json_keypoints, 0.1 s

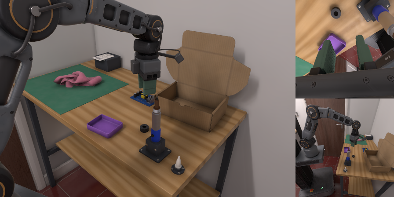R 526 -152 193, 1 -1 -100, -76 -65 0, 39. Camera -78 -387 510, 82 31 -48, 36 -93 1
{"arm": {"points": [524.4, -150.9, 313.4, 548.1, -132.7, 193.6, 503.4, -170.5, 193.3]}}

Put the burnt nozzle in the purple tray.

{"arm": {"points": [495.2, -176.2, 350.6, 513.8, -162.0, 230.7, 478.5, -191.1, 230.5]}}
